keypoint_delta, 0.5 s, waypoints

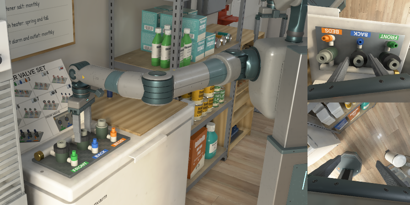R 600 529 2076, 0 100 0, 97 0 23, 128. L -248 771 1450, 0 100 0, -33 0 -94, 70. Base. Camera 1691, 1 40 92, 100 -4 0

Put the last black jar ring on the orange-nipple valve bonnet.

R500500500500500500500500500 L514444524497500490503500509 B500500500
